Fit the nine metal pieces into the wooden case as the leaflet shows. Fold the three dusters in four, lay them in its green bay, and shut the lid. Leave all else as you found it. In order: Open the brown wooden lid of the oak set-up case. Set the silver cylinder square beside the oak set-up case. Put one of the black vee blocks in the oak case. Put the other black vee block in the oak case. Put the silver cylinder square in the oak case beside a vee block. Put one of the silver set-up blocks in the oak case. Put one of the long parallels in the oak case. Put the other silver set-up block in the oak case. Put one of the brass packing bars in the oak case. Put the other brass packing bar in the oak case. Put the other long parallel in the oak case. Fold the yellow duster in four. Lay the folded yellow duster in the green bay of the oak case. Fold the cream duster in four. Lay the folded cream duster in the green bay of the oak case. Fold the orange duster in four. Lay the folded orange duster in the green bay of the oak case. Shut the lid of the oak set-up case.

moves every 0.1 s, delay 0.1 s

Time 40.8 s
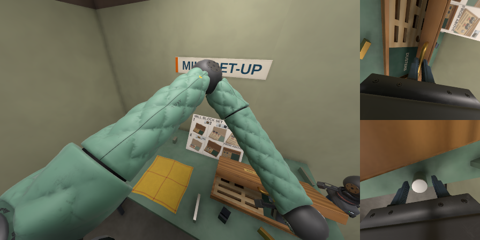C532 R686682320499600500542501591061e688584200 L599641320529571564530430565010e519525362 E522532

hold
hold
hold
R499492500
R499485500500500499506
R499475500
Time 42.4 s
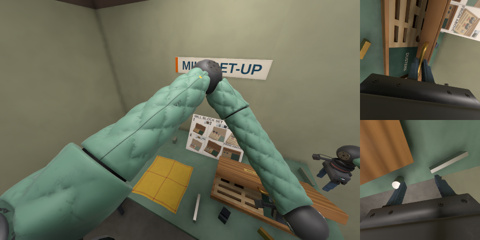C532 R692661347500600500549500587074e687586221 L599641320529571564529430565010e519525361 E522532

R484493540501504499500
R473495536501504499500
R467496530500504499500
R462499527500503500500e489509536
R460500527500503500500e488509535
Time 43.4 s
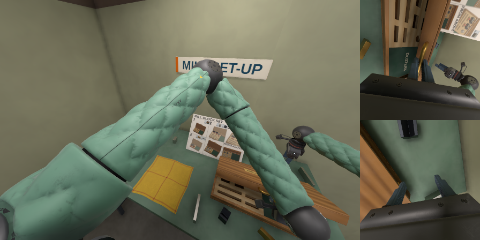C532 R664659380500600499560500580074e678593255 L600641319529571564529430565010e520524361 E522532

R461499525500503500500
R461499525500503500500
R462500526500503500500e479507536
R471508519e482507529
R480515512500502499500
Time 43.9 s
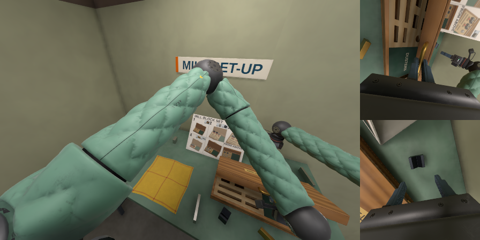C532 R644660393500600500564500577074e670597270 L600641319529571564529430565010e520524360 E522532

R490518505
R497513501
R499507499
hold
hold
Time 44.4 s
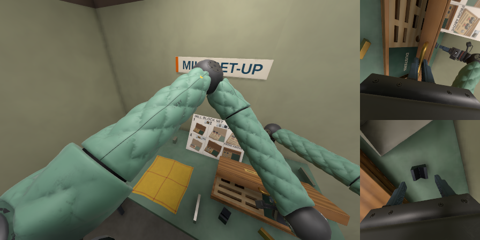C532 R640667397501600499566500575074e667600273 L600641319529571564529430565010e520524360 E522532

hold
R498501500
R498504500
R498509499501501500500
R499513499501501500495
R499518499
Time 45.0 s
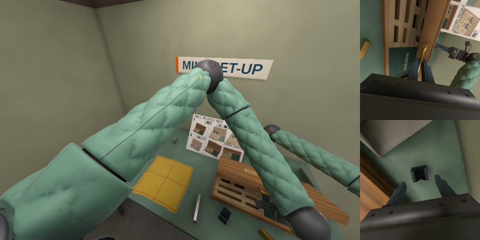C532 R639670397500600500566500575074e666601274 L600641319529571564529430565010e520524360 E522532

R498520499500501501493
R498518499500502501500
R498514500
R498510500
R498508499
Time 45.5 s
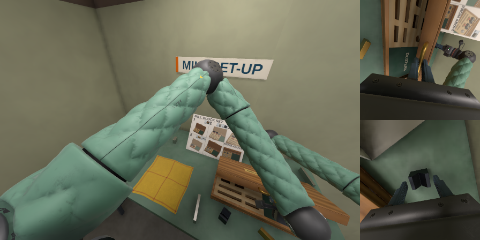C532 R639679397499600500567500574067e664606274 L600641319529571564529430565010e520524360 E522532

R499503499501501499500
hold
R499498499500500500500
hold
R499498500500500500460
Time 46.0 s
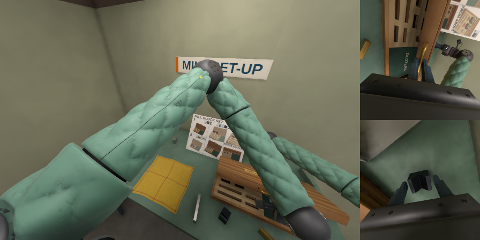C532 R639682397500600501568500573067e664607273 L600641319529571564529430565010e520524360 E522532

R498497500500500500460
R498497500500500500460
R499498499500500500460
R499498499500500500490
R499498499500500500490
R499498499500500499490
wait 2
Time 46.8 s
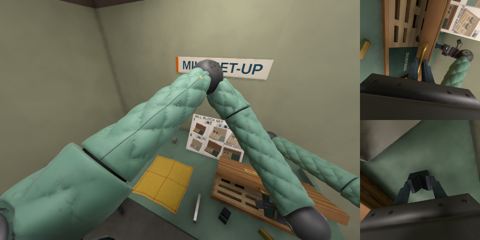C532 R639682397500600500568500573050e664607273 L600641319529571564529430565010e521524360 E522532

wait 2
R499492499
R499485499
R499474500e501489506
R499466499
R504458496
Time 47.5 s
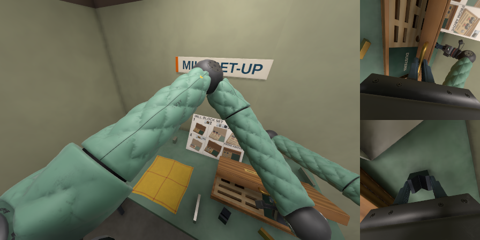C532 R639678397500600500568500573050e665605273 L600641319529571564529430565010e520524360 E522532

R510456492
R522467486
R532480480500499500500
R537489477500498500500
R539492476500498500500e511494481
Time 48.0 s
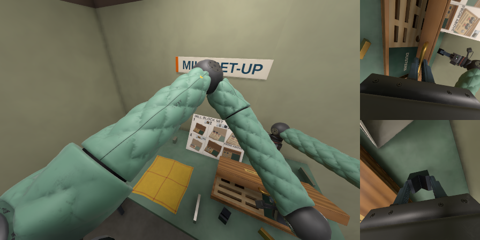C532 R648662392500600500567500574050e671597267 L600641319529571564529430565010e521524360 E522532

R539494477500498500500e510493482
R538494477500498499500e509494482
R537493477500498499500e508496483
R539493476500498500500e508496483
R539494476e507496484
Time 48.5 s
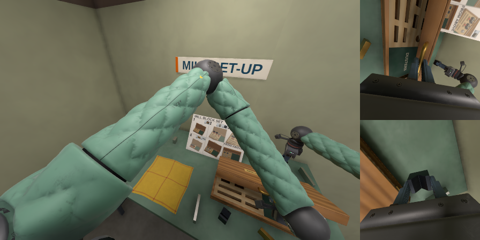C532 R668660380501600500565499576050e678593253 L599641319529571564529430565010e520524360 E522532

R539494476500498500500e506496485
R537493477e505496487
R539493476500498499500
R536493475500498499500
R536494471
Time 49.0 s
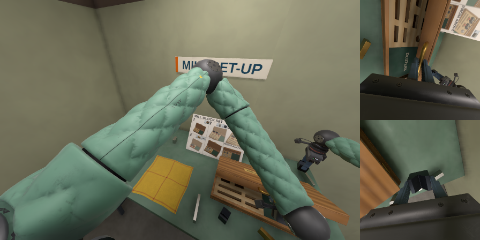C532 R688659369500600500562500578050e683589242 L599640319529571564529430565010e519524361 E522532

R529494467500499500500
R522493462
R514493456500501500500
R507493454500502500500e506491466
R499494454500503500500e505490466
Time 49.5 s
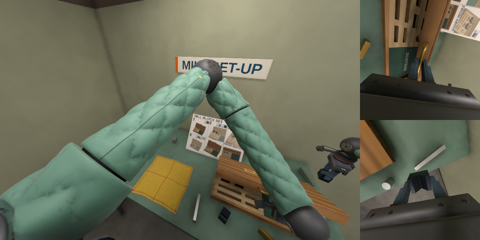C532 R703657351500600500561499579050e687586224 L599640319529571564529430565010e519524361 E522532

R495494455500503500500e503492465
R492494455500503500500e502492465
R492493455e501489466
R492495459499502500500e500490471
R493495465500502500500
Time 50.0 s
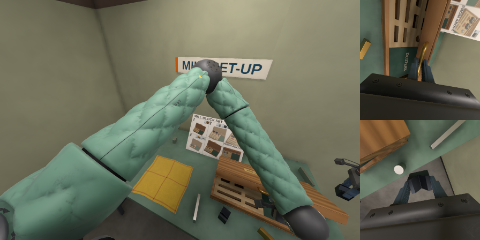C532 R701656328501600501565499576050e689579202 L599641320529571564529430565010e519524361 E522532

R494496474500502500500
R496495483
R497496492
hold
R499497499
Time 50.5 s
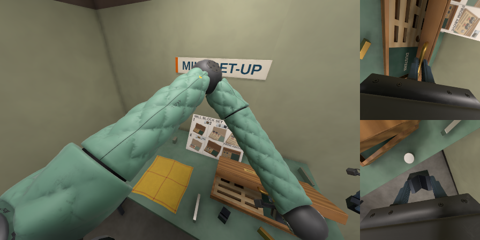C532 R699656316501600501567499575050e688574192 L599641320529571564529430565010e519525362 E522532

R499496499
L499498500500500500500
L499496501
L500492503499500501500
L501488507497500501500
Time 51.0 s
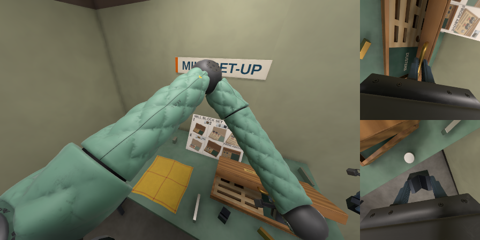C532 R699656316500600501567499575050e688574191 L599641320529571564530430565010e519524362 E522532

L502485509496500501500
L503482512496500502500
L505479515495500502500
L505479516494500503500
L506479517494500503500
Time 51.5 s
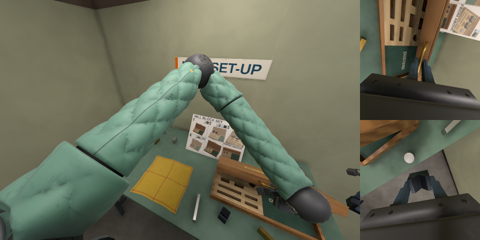C532 R699656316500600501567499575050e688574192 L601634325527577558532436570010e511520366 E522532

L506480518494500503500e487495505
L506481518494500502500e487495505
L506482519495500502500
L507482520495500503500
L507484520494500503500
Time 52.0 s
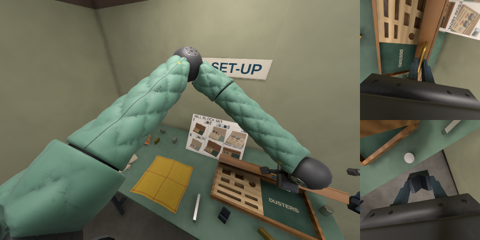C532 R699655316500600501567499575050e688574191 L606624334523584549535446576010e502515369 E522532

L507485520494500503500
L507486521494500502500
L508486522494499503500
L507488522494499503500
L508489522494500503500
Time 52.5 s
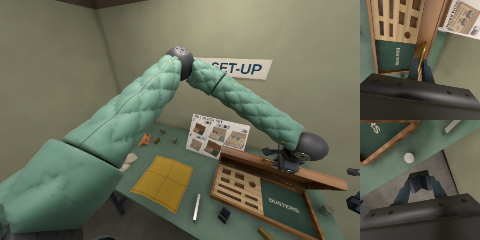C532 R699655316500600501567499575050e688574191 L610617344518590540538456582010e495515372 E522532

L508490522494500502500
L508491523495499502500
L508492523495499503500e506511501
L508493523494499503500e507512501
L508494523494500503500
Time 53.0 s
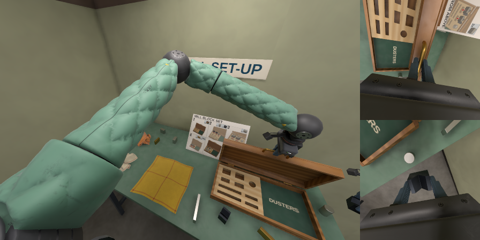C532 R699655316501600501567499575050e688574191 L616613356514594530540467586010e493518374 E522532

L508494524494500503500
L508496524494499503500
L508497523494499503500
L508498523494499503500
L508499523495499503500
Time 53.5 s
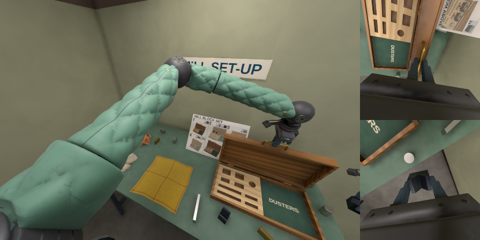C532 R699656316500600501567499575050e688574191 L621611368508598519541480589010e493524375 E522532

L508500524495499502500
L508501523494500503500
L508502523494500503500
L508503522494499503500
L506503519495499502500
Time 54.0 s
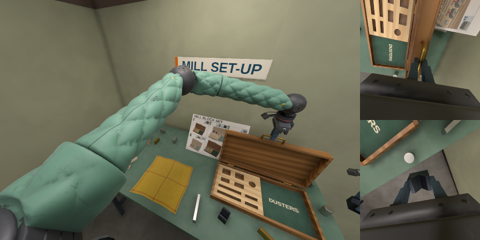C532 R699656316500600501567499575050e688574191 L626612380503600508542492590010e498532375 E522532

L505503516496499502500
L503502513498499502500
L501501508498499501500
L499500504
hold
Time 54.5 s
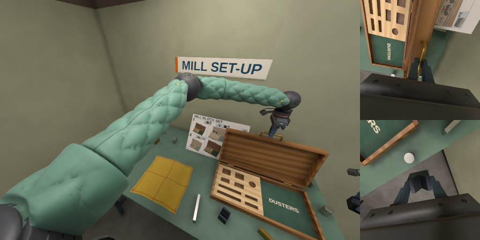C532 R699656315500600501567499575050e688574190 L630614388501600500542499591010e503538374 E522532

hold
hold
hold
L498498499500500500500
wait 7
L498498499500500500510
hold
hold
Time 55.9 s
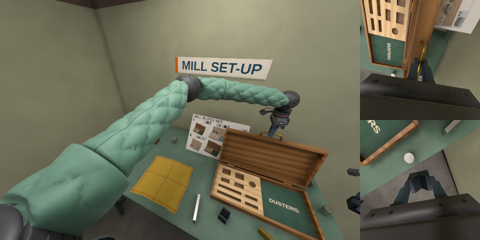C532 R699656315500600501567499575050e688574190 L630614388501600500542500591019e503538374 E522532

L498498498
L499499498500500500520
hold
hold
L498498499
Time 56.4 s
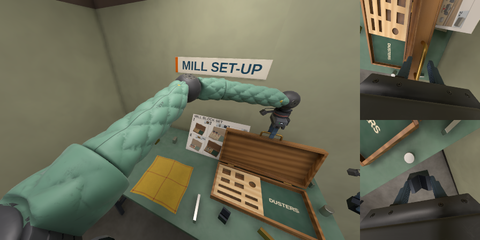C532 R699656315500600501567499575050e688574190 L630614388500600500542500591040e504538374 E522532

hold
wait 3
R494496501500502500500 L498492499501500500505
R488496503500504500500 L498486500501499500513
R481496505500506500500 L498476500
R477496507500507500500 L495471498500500500508
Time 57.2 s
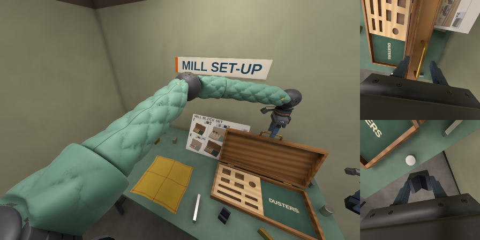C532 R696656316500600500569499572050e688574191 L630610388500600501541499591053e503537373 E522532

R470496510500509500500 L486470492
R465496511500511500500 L475477487500501500500
R463496512500512500500 L465488482500502500500
R463496512500512500500 L460497479500503500503
R464496512500511500500 L459504477500503501500
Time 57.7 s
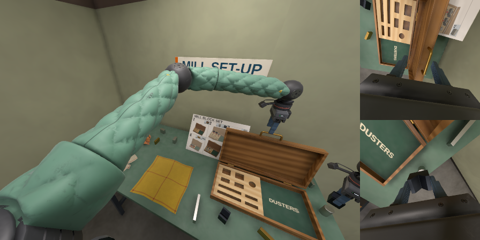C532 R681655322500600500581499558050e688578196 L620600382500600501543499590064e494529376 E522532

R464497512500512501500 L459505477500503501500
R464497512500512501500e499511524 L460504477499504501500e476498507
R465497512500512500500e499511525 L460504477499503500500e475499507
R465496512500512500500e498513526 L460504477500503500500
R463497512500512500500e498513526 L458506476500503501504
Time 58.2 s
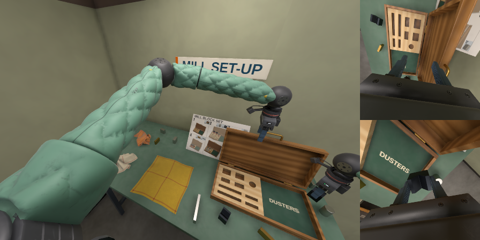C532 R663655328500600500592500540050e689582204 L600603371500600501548499588064e477525381 E522532

R463497512500512500500 L460507475499503501500
R464497514500511500500 L463511474499503500500
R465498515500512500500 L468516472500503500500
R466499516500512500500 L471520471500503500500
R466500517500512500500 L476524469499503501500
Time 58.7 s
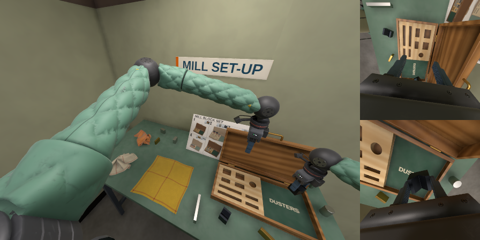C532 R646656335500600500598500519050e688588215 L583610358500600501553499585068e463525384 E522532

R467500518500511500500 L479526470499503501500
R467500518500511500500 L481527469500503500500e503515503
R467500519500512500500 L480527469500502500500e504513502
R467500519500512500500 L480527469500502500500
R467500519500512500500e489514535 L480528468500503500500
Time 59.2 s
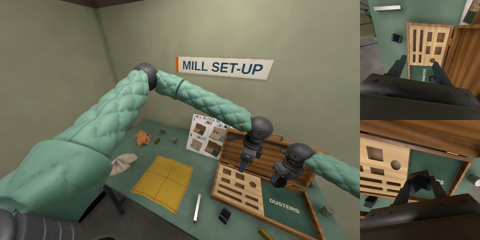C532 R629657345500600500600500498050e684595230 L572624342499600501557500582068e460530385 E522532

R468500519500511500500e488513534 L481527469500503500500
R467500519501511500500e486514534 L481527469500502500500
R467500519501512500500e485516533 L481527469500502500500
R468500518500512500500e484515533 L480528469499503500500
R468500519500511500500e483515534 L480528470499503500500
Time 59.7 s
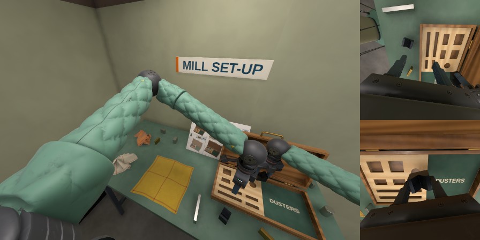C532 R613659355500600500597500477050e679602245 L563639326499600501561500579068e463537386 E522532

R467501519500511500500e482514534 L481529471500502500500
R469504518500511500500e481515532 L485533476500502500500
R472508517500510500500e481515528 L489536483
R480514512500506500500e484515520 L494536492
R488518508e489512512 L497532497
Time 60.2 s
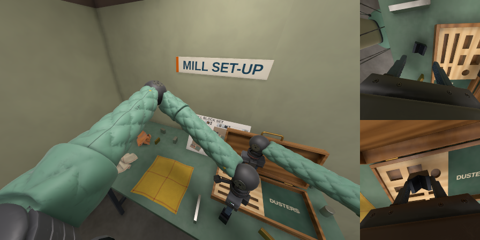C532 R598663365500600499591500459050e671609260 L556656315499600500564500577068e468548387 E522532

R494516504 L499525499
R496510502 L499516498
R497504500 L499507499
hold
hold
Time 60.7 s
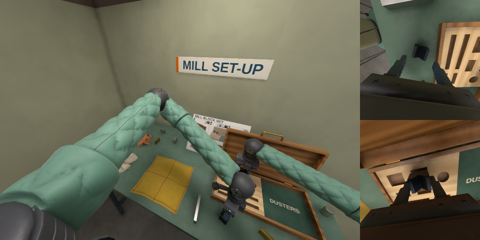C532 R596671366500600499591500458050e667613262 L556666314499600500564500577068e470557386 E522532

hold
R499498500
R500500500
R500502500501500500500
R499503500
R499502500501500499500
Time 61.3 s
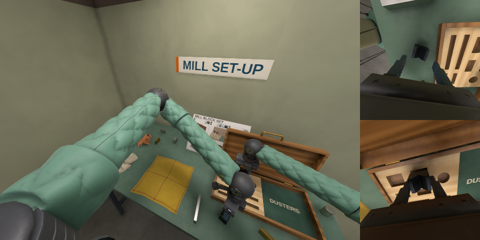C532 R597672367500600500591500458050e667614262 L556666314499600500564500577068e470557386 E522532

R499501500
R499500500
R498500500
hold
hold
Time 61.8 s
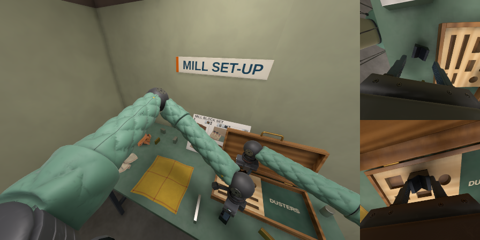C532 R597674367500600501591500458050e667615262 L556666314499600500564500577068e470557387 E522532

hold
R499497499
R499499498
R499500498
R499500499
R499499499
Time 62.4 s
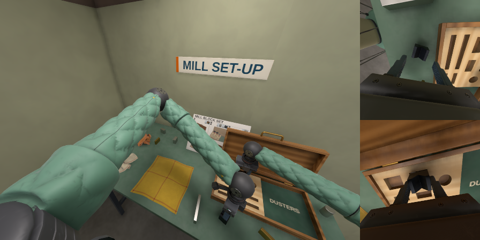C532 R597675367500600501591500458050e667615262 L556666314499600500564500577068e470557387 E522532

R498500499
R498500499
R499500500
R499500500
R499500499
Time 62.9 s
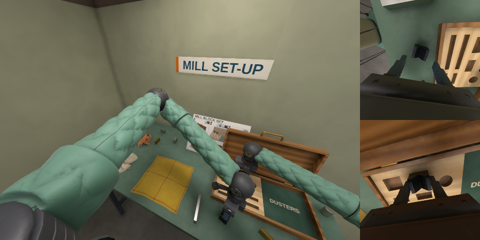C532 R597677367500600501591500458050e667616261 L556666314499600500564500577068e470557387 E522532

R499499499500500500500
R499499499
R499500500
R499500499
R499499499
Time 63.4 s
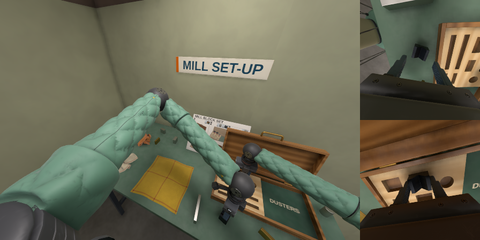C532 R597678367500600501591500458050e666616261 L556666314499600500564500577068e470557387 E522532

R499499499
R499500500
R499500500
R499500499
R499500499
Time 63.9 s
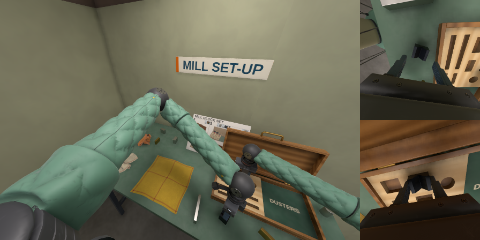C532 R597680367500600501591500458050e666617261 L556666314499600500564500577068e470557387 E522532

hold
hold
R499500500500500500510
R499500500500500500506
hold
hold
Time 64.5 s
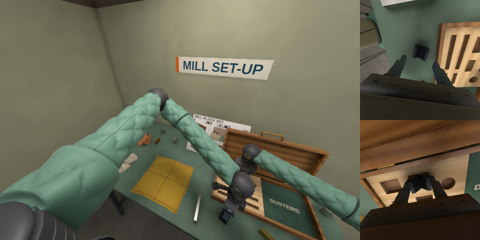C532 R597680367500600501591500458056e666617261 L556666315499600500564500577068e470557387 E522532

R498499499500500500506
R498498499
hold
hold
hold
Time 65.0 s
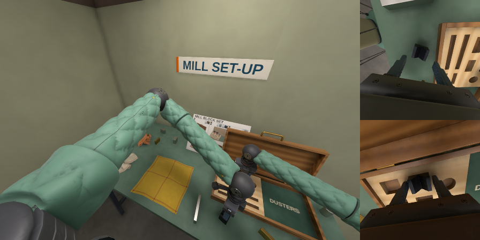C532 R597680367500600501591500458062e666618261 L556666315499600500564500577068e470557387 E522532

hold
R499492499 L499500499
R499485499
R499476499 L498501499
R500471499500499500500e503488506 L498502500500501500500
R505469496500496500500 L498503500
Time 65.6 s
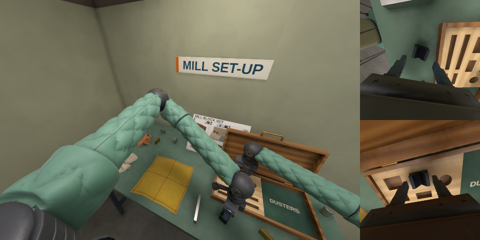C532 R597674367500600501591500458062e667616261 L556667315499600500564500577068e470557387 E522532

R512472492500493500500 L499503499
R520481487499489500500 L499504499500501499500
R524490485499486500500 L499503499
R526495484500484500500 L499503500
R527496484500484499500 L499503499500501500500
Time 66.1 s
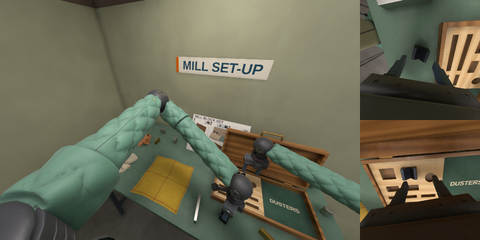C532 R606665362500600500597501475062e673608256 L556669315500600500565500576068e470559387 E522532

R527497483500484499500 L499504499
R527497483500484500500 L498504499
R526496484500484500500e511487481 L498503500
R527496484500484500500 L498503500500501500500
R527496484500484500500 L499504499
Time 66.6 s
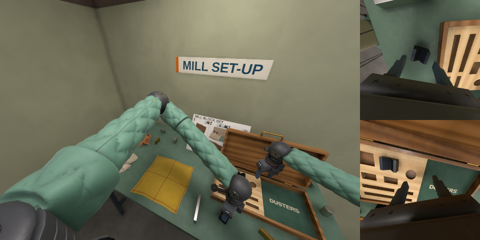C532 R620663354500600501600500504062e680602244 L556672315500600500566500575068e470560387 E522532

R527496483500484500500 L499504499500501499500
R528496483500484499500 L499504499
R527496484500484499500 L498503500500501500500
R527496484499484500500 L498504500
R527496484499484500500 L498504500500501500500
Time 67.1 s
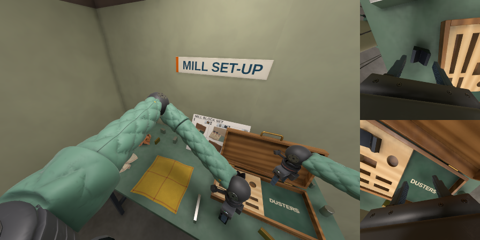C532 R635662346500600501594500533062e685595231 L556674315500600500567500574068e470562387 E522532

R527496484500485500500 L499504499
R528496483500484500500 L499503500
R527496483500484500500e504489484 L499503499
R527496484500484499500e504488485 L498503500
R527496484500484499500 L498504499
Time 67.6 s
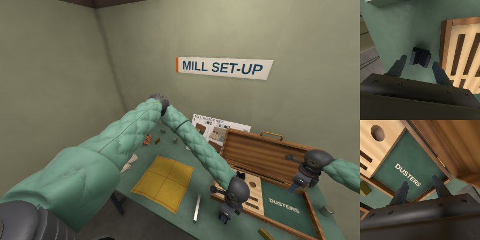C532 R650661338500600500581500558062e687589219 L556677315500600500568500574068e470564387 E522532

R527497484500484500500 L498504500
R530497483500485500500 L499504499
R534498481500485500500 L499504499
R536499481500486500500 L499503499e504502499
R539500481500486500500 L499503499
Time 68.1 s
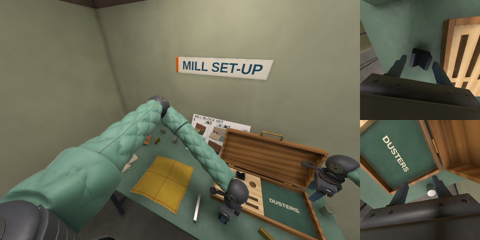C532 R666661329500600500562500578062e689583208 L556679315500600500567500574068e470566387 E522532

R541500480500486499500 L499503500
R539502481500487499500 L498504499
R532506484500490500500 L498504500
R521511489500493500500 L498503500
R511513494500496499500 L499502500
